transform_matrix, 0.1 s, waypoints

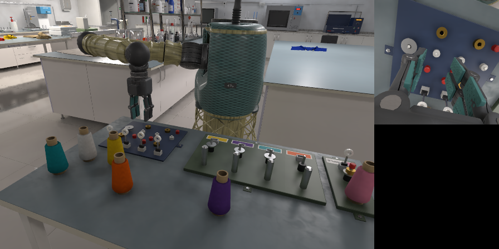R 546 -354 93, 1 0 -100, 21 98 1, 46. Camera 1363 -63 455, -90 -12 -43, -14 99 3
matrix: -0.979 0.206 0.006 0.546 0.206 0.979 0.004 -0.354 -0.005 0.006 -1.000 0.093; gripper: 0.046

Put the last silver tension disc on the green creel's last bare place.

matrix: -0.978 0.208 0.004 0.530 0.208 0.978 0.000 -0.412 -0.004 0.001 -1.000 0.072
